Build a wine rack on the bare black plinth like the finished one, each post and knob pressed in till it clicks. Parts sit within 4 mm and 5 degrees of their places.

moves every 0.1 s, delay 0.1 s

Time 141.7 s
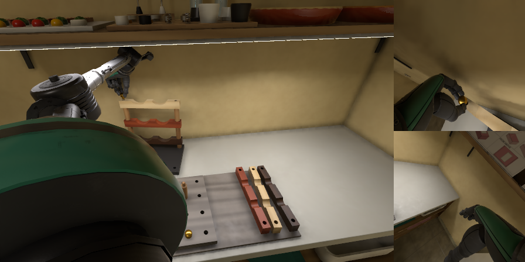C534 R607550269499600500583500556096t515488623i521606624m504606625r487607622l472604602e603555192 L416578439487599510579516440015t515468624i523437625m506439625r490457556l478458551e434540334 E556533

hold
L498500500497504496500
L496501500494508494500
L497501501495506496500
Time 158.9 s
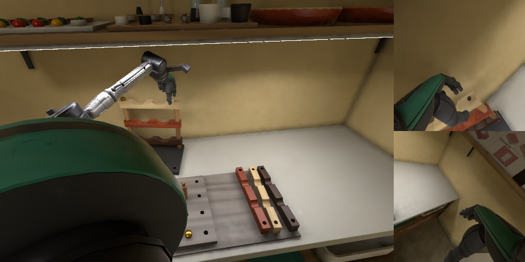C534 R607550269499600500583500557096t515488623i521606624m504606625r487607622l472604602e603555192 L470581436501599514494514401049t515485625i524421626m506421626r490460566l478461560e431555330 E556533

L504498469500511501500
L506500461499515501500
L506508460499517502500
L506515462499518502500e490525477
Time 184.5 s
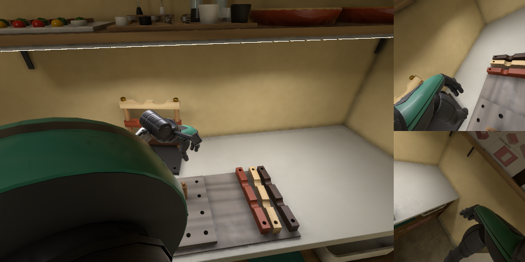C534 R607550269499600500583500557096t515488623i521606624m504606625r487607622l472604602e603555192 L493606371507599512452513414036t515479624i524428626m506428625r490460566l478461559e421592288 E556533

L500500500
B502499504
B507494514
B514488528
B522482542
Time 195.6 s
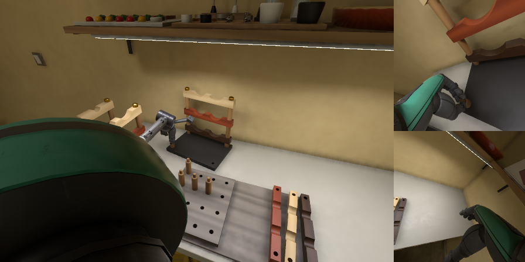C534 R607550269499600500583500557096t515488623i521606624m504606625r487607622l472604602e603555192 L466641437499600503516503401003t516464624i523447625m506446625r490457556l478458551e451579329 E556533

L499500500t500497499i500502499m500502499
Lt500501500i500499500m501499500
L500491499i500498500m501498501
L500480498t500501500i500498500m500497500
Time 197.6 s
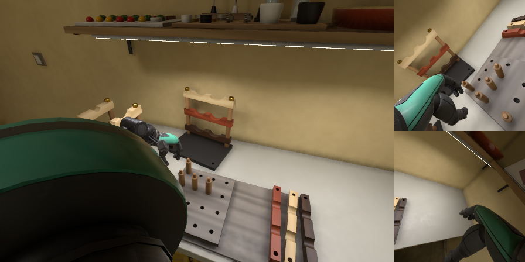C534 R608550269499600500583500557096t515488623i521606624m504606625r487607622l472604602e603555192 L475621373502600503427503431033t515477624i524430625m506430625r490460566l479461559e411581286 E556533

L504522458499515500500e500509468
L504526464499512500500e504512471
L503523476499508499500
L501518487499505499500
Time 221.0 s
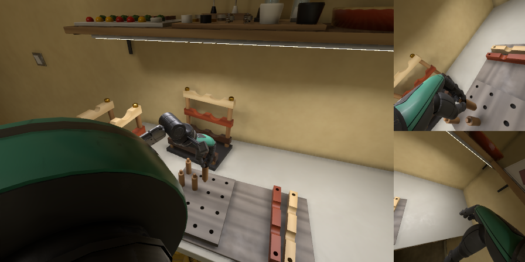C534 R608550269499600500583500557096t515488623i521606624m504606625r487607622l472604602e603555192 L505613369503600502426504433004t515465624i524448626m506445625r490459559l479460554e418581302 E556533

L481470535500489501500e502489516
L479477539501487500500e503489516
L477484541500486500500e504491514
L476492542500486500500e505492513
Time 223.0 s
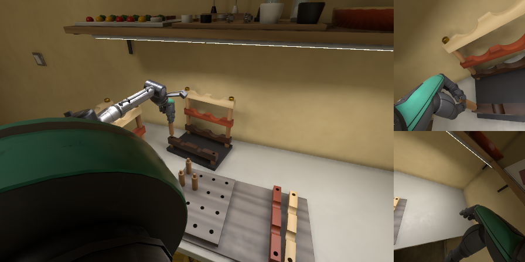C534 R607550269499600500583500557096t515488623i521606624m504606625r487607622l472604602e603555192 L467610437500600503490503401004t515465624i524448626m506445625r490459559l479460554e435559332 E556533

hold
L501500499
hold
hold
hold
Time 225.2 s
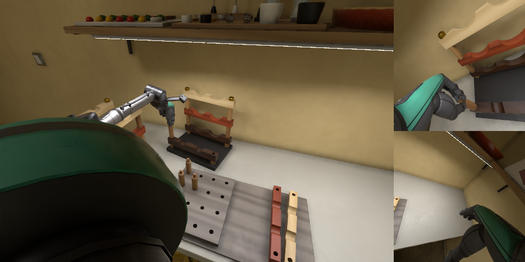C534 R607550269499600500583500557096t515488623i521606624m504606625r487607622l472604602e603555192 L466615437500600504490504401004t515465624i524448626m506445625r490458559l478460554e435561331 E556533

hold
hold
L500502500
L500506500
L499512499
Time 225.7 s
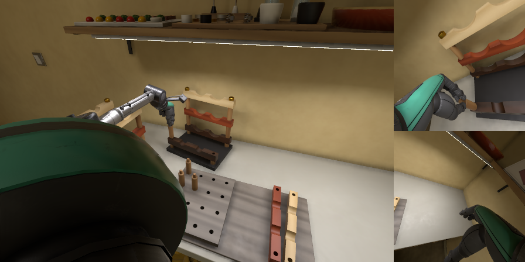C534 R607550269499600500583500557096t515488623i521606624m504606625r487607622l472604602e603555192 L466615438500600504490504401004t515465624i524448626m506445625r490458559l478460554e435561331 E556533

L499516499
L498519498
L497522498
L497523499
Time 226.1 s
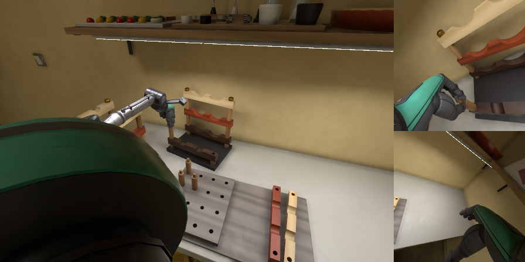C534 R607550270499600500583500556096t515488623i521606624m504606625r487607622l472604602e603555193 L466617439501600506490506401004t515466624i524449626m506446624r490458559l478460554e436562333 E556533

L497523499
L496523498
hold
hold
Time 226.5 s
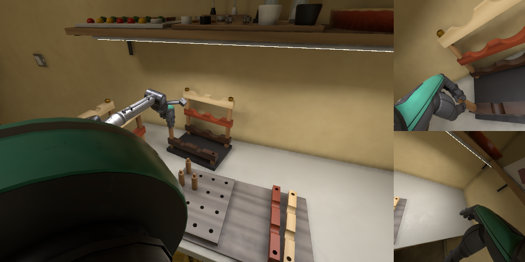C533 R607551270499600501583500557096t515488623i521606624m504606625r487607622l472604602e603556194 L466617439501600506490506401004t515466624i523449626m506446623r490458559l478460554e436563333 E556533

L498514499
L499506499
L499500500
L499496499
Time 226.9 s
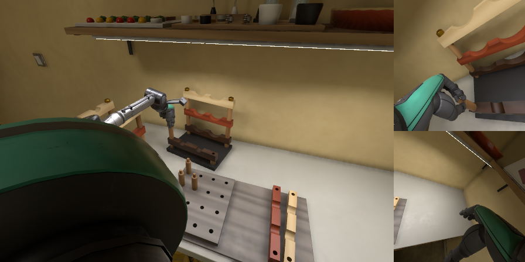C534 R607550269499600500583500556096t515488623i521606624m504606625r487607622l472604602e603555193 L466617438500600505490505401004t515466624i524449626m506446624r490458559l478460554e436562332 E556533

L500495499
hold
L500497499
hold
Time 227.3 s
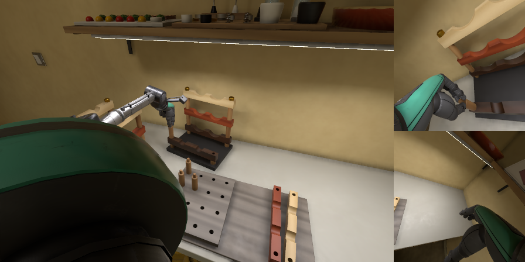C534 R607550269499600500583500556096t515488623i521606624m504606625r487607622l472604602e603555192 L466616437500600503490503401004t515466624i524449626m506445625r490458559l478460554e436561331 E556533

hold
hold
Lt501494499m500504498
L500500500t500497499i500501499m500502499
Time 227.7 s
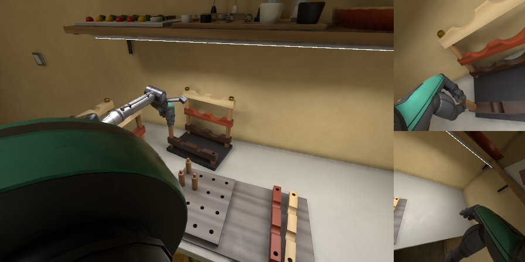C534 R607550269499600500582500557096t515488623i521606624m504606625r487607622l472604602e603555192 L466616437500600503490503401004t515466624i524449626m506445625r490458559l478460554e436561331 E556533

L499502500t500500499i500501500m500500501
L500497500t500501500i500499500m500499500
L500486499t500502500i500498500m500498500
L505482491500502500500t500502500i500497500m500498499
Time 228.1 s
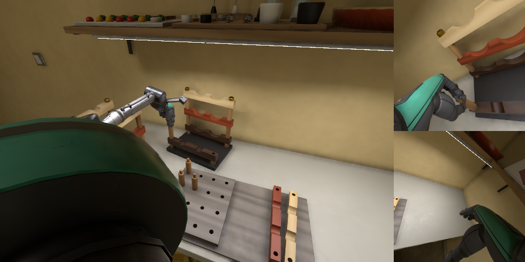C534 R607550269499600500583500557096t515488623i521606624m504606625r487607622l472604602e603555192 L466616437500600503490503401006t515467624i524448626m506444626r490458559l478460554e436561331 E556533

L511489476500505500500t500504500i500493500m500494500r500500501l500500501e483510486
L514495465500508500500t500510500i500485500m500489500r500502503l500500502
L514500459500510500500t500510500i500485499m500488500r500502504
L517504456500512501500t500506500i500489500l500500502
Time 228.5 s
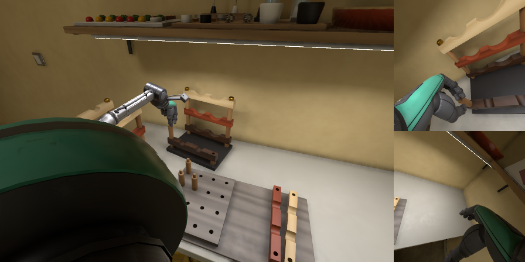C534 R607550269499600500583500556096t515488623i521606624m504606625r487607622l472604602e603555192 L470611429501600504483504402017t515472624i524441626m506438625r490459560l478460555e429565326 E556533

L518507455499512501500t500501500r500500502
L519509454499513500500r500500502l500500502
L520510454499513500500r500500502e486514474
L520510454499513500500r500500502e487510476
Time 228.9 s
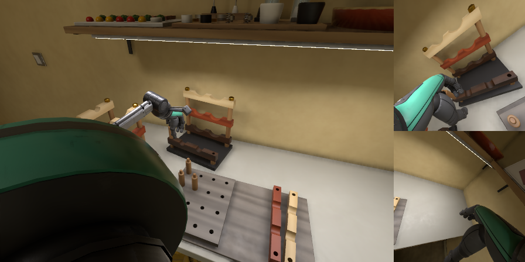C534 R607550269499600500583500557096t515488623i521606624m504606625r487607622l472604602e603555192 L478613409501600504466504406032t515477624i524430626m506430625r490460564l478460557e422574314 E556533

L520510454499513500500e489509477
L520510454499513500500l501501501e490509477
L520510454499513499500e491507478
L520510455499513499500
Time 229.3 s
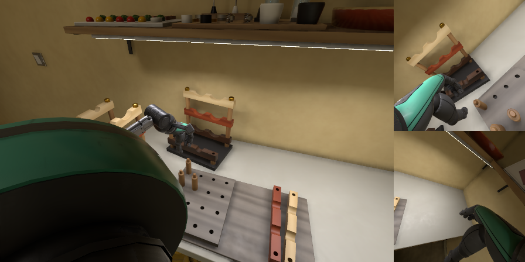C534 R607550269499600500582500557096t515488623i521606624m504606625r487607622l472604602e603555192 L487617390501600504448504414032t515477624i524430626m506430625r490460566l478460558e417578304 E556533

L519508458499512500500
L516508465499510500500l500500501
L511509476499507500500
L506508487499504500500
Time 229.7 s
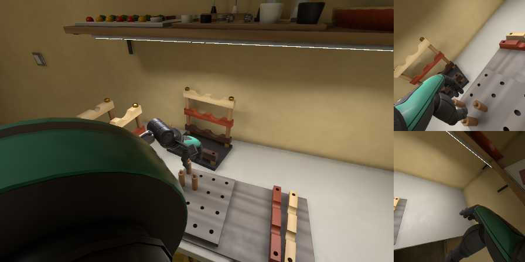C534 R607550269499600500583500557096t515488623i521606624m504606625r487607622l472604602e603555192 L495621371502600503433504426032t515477624i524430626m506430625r490460566l478461559e414580295 E556533

L503505494
hold
hold
L498506501500501499500i500502500m501501500
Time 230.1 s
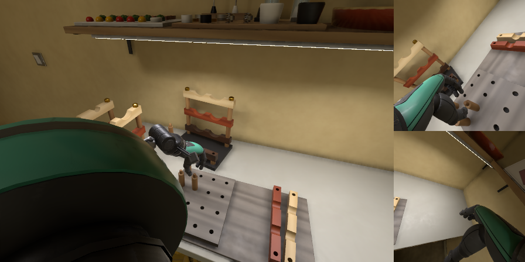C534 R607550269499600500583500557096t515488623i521606624m504606625r487607622l472604602e603555192 L496623368502600503432503427032t515477624i524430626m506430625r490460566l478461560e414580295 E556533

L497512501499501499500t500496500i500506500m501505500
L497513500499500499500
L499511501t500496500i500506500m500505500
L500508500t500497500i500506500m500505500
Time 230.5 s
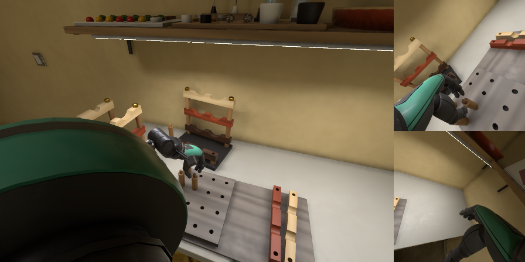C534 R607550269499600500583500557096t515488623i521606624m504606625r487607622l472604602e603555192 L496627368503600502431503427025t515474624i524435626m507434625r490460566l478461560e414581294 E556533

L500504500t500497500i500506500m500505500
Lt500497500i500506500m500505500
Lt500496500i500506500m500505500
Lt500496500i500506499m500505500
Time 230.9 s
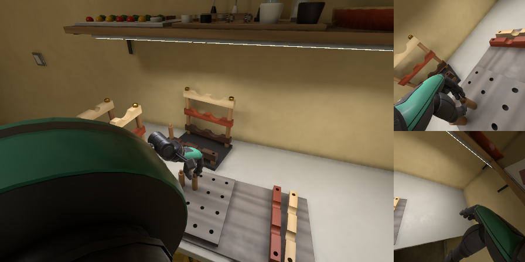C534 R607550269499600500583500556096t515488623i521606624m504606625r487607622l472604602e603555192 L496629369503600502431504427014t515470624i524442626m507440625r490460566l478461560e414582293 E556533

Lt500496500i500506499m500505500
Lt500496500m500505500
Lt500501500i500503500m500505500
L500499500t500496499i499501500m499502499r500500499l501500499
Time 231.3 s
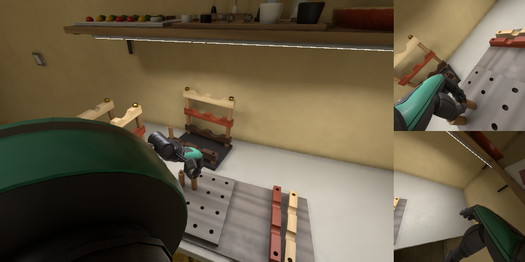C534 R607550269499600500583500556096t515488623i521606624m504606625r487607622l472604602e603555192 L496629368503600502431504427006t515467624i524448625m507445626r490460566l478461560e414582293 E556533

Lt501494498i499501499r500500497l501500497
L500498500t501491498i499501499m499502498
Li499503499r500500497l500500497
L500498500t500494499m500504498r500500497l500500498
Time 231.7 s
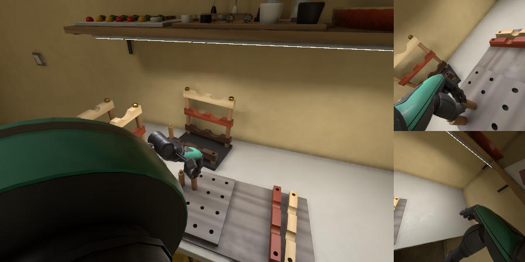C534 R607550269499600500583500557096t515488623i521606624m504606625r487607622l472604602e603555192 L496629368503600502431504427005t515466624i524448625m506446626r490460564l479460557e414582293 E556533

L500493500l500500498
L500485499r500499498l500499498
L503480505
L509479515
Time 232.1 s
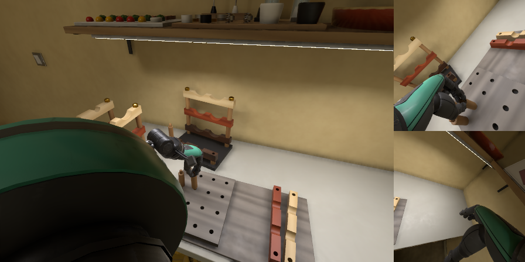C534 R607550269499600500583500557096t515488623i521606624m504606625r487607622l472604602e603555192 L495626368503600502431504427004t515466624i523448625m506446625r490460561l478460555e414581294 E556533

L516480527t499494498r500499499
L522483538e517485544
L525484545
L526483546
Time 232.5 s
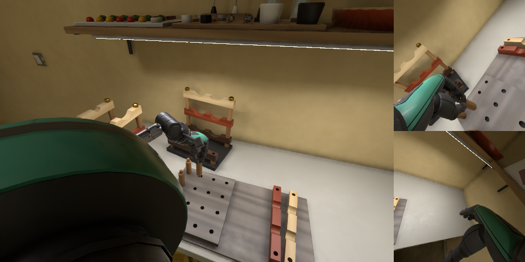C534 R607550269500600500582500557096t515488623i521606624m504606625r487607622l472604602e603555192 L502617380503600502431503427004t515466624i523448625m506446625r490459560l478459554e419577307 E556533

L526484544501500500500
L525485541
L519489533
L512497523
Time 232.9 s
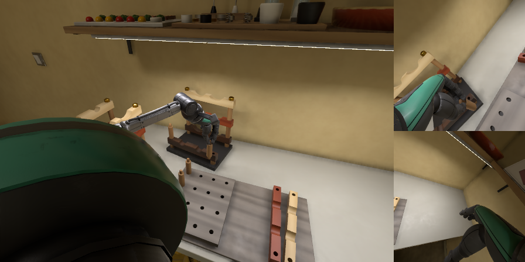C534 R607550269500600500583500556096t515488623i521606624m504606625r487607622l472604602e603555192 L512611399502600502431503427004t515466624i523448625m506446625r490459559l478459554e430565326 E556533

L506503512
L502503504
L501501500
hold
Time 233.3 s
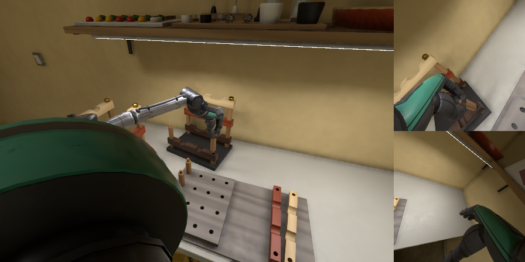C534 R607550269499600500583500556096t515488623i521606624m504606625r487607622l472604602e603555192 L515610406502600502431503427004t515466624i523448625m506446625r490459559l478459554e434561331 E556533

hold
hold
L501501501
L502503502
L501504502
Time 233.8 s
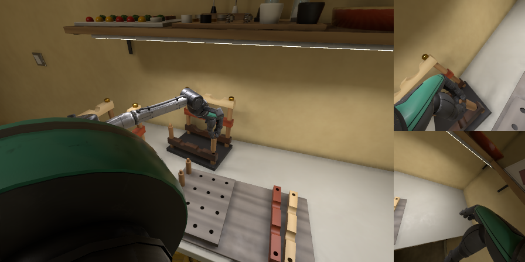C534 R607550269499600500583500556096t515488623i521606624m504606625r487607622l472604602e603555192 L516611406502600503431504427004t515466624i523448625m506446625r490459559l478459554e434561331 E556533

L500504501
L500504500
L500505500
L500506500
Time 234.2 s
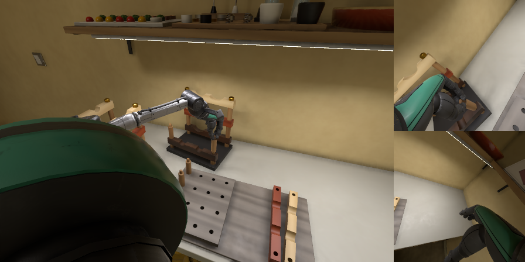C534 R607550269499600500583500557096t515488623i521606624m504606625r487607622l472604602e603555192 L516613406502600503431504427004t515466624i523448625m506446625r490459559l478459554e435562331 E556533

L500506501
hold
hold
hold
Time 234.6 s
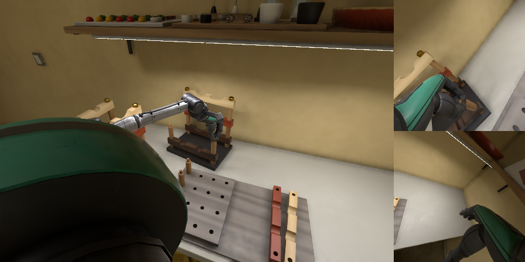C534 R607550269499600500583500557096t515488623i521606624m504606625r487607622l472604602e603555192 L516615407502600503431503427004t515466624i523448625m506446625r490459559l478459554e436563331 E556533

L500502500
L500506500
L499512500t498494499m500503499r500499499
L498517499
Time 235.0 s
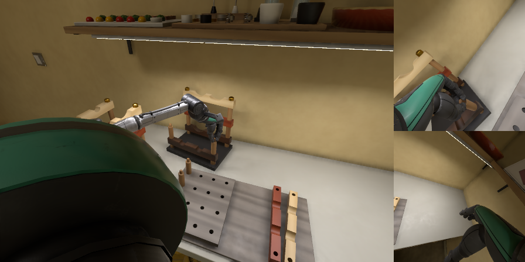C534 R607550269499600500583500557096t515488623i521606624m504606625r487607622l472604602e603555192 L516616407502600503431504427004t515466624i523449625m506446625r490459559l478459554e436564331 E556533

L497519498
L497522498t502493498m500503500
L497523500
L497524500
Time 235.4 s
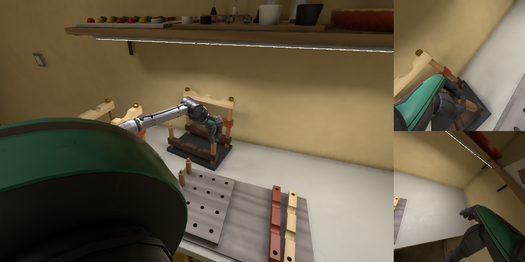C533 R608550270499600501583500556096t515488623i521606624m504606625r487607622l472604602e603555193 L517617408504600505431506427004t514467625i523449625m506447624r490458559l478459554e436565332 E556533

hold
hold
L497515499
L498507499
L500501500
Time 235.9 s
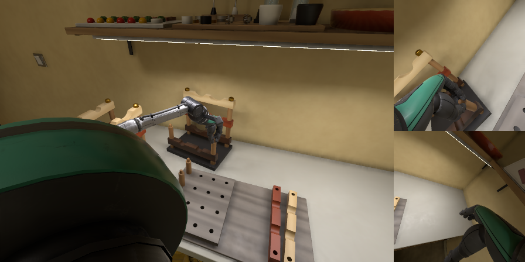C534 R607550269499600500583500556096t515488623i521606624m504606625r487607622l472604602e603555193 L516617407503600504431505427004t514467624i523449625m506447624r490458559l478459554e436564331 E556533

L500496500
L499495499
hold
hold
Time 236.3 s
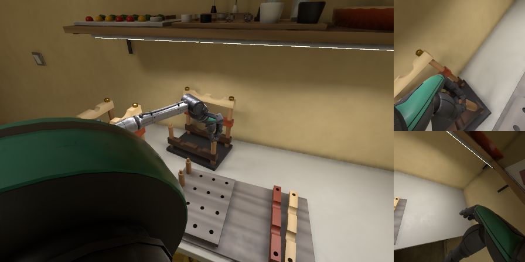C534 R607550269499600500583500557096t515488623i521606624m504606625r487607622l472604602e603555192 L516616407502600503431504427004t515467624i523449625m506447625r490458559l478459554e436563330 E556533

hold
L501502500t500495499i500502499
Lt500498500i500501500m500501500
L501492498t500501500i500499500m500499500
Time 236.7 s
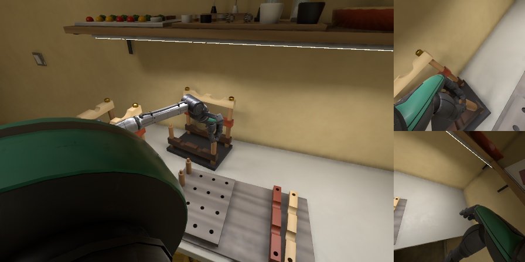C534 R607550269499600500582500557096t515488623i521606624m504606625r487607622l472604602e603555192 L516616406502600503431504427005t515467625i524449625m506447626r490458559l478459554e436564331 E556533

L503483495500502500500t500501500
L511491482500509500500t500502500i500497500m500498500
L520506469500515501500t500505500i500490500m500491500r500500502l500500502
L525514462500518500500t500510500i500485500m500486500r500502503l501502503
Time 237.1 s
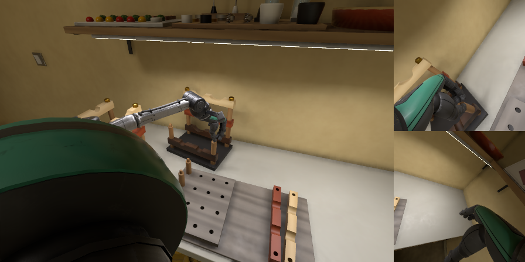C534 R607550269499600500583500557096t515488623i521606624m504606625r487607622l472604602e603555192 L520613401503600503425504434008t515469625i523447625m506445626r490458559l478459554e435562331 E556533

L526515461500519500500t500507499i500487500r500502504
L526515460499519500500t500503500r500502503l501501503
L526514461499519500500t500499500r500500502l500500502
L526515461500519500500r500500502
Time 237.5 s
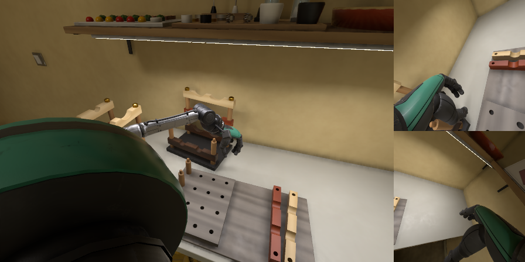C534 R607550269499600500583500556096t515488623i521606624m504606625r487607622l472604602e603555192 L531619384502600502410503457029t515476624i523432625m506432626r490460563l479461558e436566330 E556533

L526515461500519499500r500500502l500500501
L526515461499518499500l500500501
L526515460499518500500r500500501
L526515461500519500500
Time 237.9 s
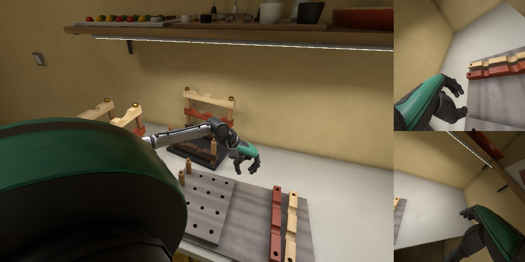C534 R607550269499600500583500556096t515488623i521606624m504606625r487607622l472604602e603555192 L543626367503600501401503485028t515475625i523432625m506431626r490460565l479461559e441573329 E556533

L526515461500519500500
L526515461499519500500
L526514462499518499500
L525513464500517499500
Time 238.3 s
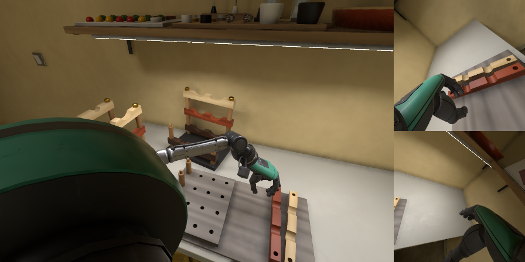C534 R607550269500600500583500556096t515488623i521606624m504606625r487607622l472604602e603555192 L555633349503600499401503514028t515475625i523432625m506431626r490460565l479461559e450581328 E556533

L522513467500516500500
L516512476500512500500
L509510485500507500500
L504506494
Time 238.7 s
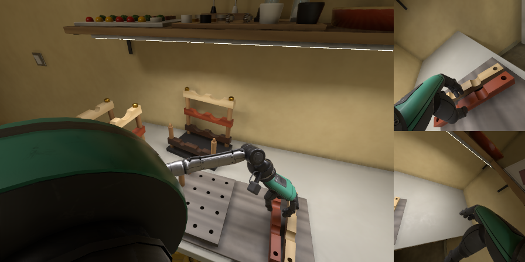C534 R607550269499600500583500556096t515488623i521606624m504606625r487607622l472604602e603555192 L563638337503600499406503534028t515475625i523432625m506431626r490460565l479461559e459587326 E556533

hold
hold
hold
L497505501499500499500t500502500i500498500m500498500
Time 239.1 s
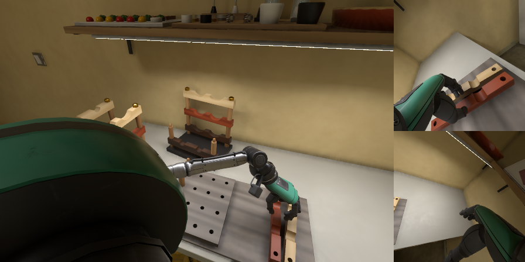C534 R607550269499600500583500557096t515488623i521606624m504606625r487607622l472604602e603555192 L564639336503600499407503536028t515475625i523432625m506431626r490460565l479461559e461588325 E556533

L495510503
L496510502i500498500
L498508501500500499500
L497505501
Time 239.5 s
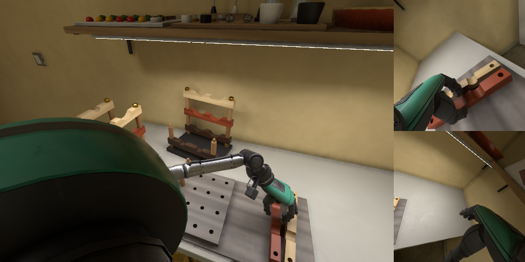C534 R607550269499600500583500557096t515488623i521606624m504606625r487607622l472604602e603555192 L563643337504600498407504536032t515477625i524430625m506430626r490460565l479461559e460588324 E556533

L496502501
L496502501
L498503501
hold
